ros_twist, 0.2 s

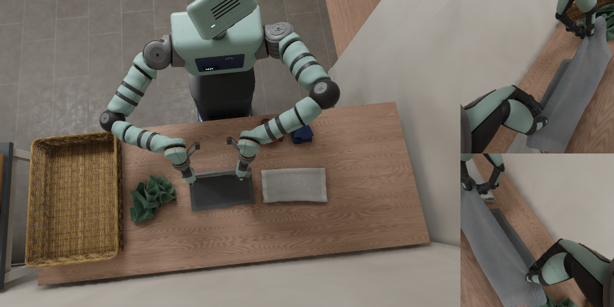R 534 -161 143, -5 -1 -100, 98 20 -5, 0, tips 12 29 106, 14 42 105, 3 41 106. L 527 38 139, -7 2 -100, -95 29 7, 3, tips 14 -33 103, 18 -47 104, 3 -49 104. Base. Camera 659 -4 1186, -20 1 -98, 10 99 -1

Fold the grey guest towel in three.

right_twist: {linear: {x: 0.079, y: -0.001, z: -0.018}, angular: {x: -0.02, y: 0.09, z: -0.05}}
right_gripper: {position: 0.000}
right_thumb: {thumb_x: 0.000, thumb_y: 0.000, thumb_z: 0.000}
right_index: {index_x: 0.000, index_y: 0.000, index_z: 0.000}
right_middle: {middle_x: 0.000, middle_y: 0.000, middle_z: 0.000}
left_twist: {linear: {x: 0.076, y: 0.001, z: -0.017}, angular: {x: 0.03, y: 0.13, z: 0.08}}
left_gripper: {position: 0.000}
left_thumb: {thumb_x: 0.000, thumb_y: 0.000, thumb_z: 0.000}
left_index: {index_x: 0.000, index_y: 0.000, index_z: 0.000}
left_middle: {middle_x: 0.000, middle_y: 0.000, middle_z: 0.000}
cmd_vel: {linear: {x: 0.000, y: 0.000}, angular: {z: 0.00}}
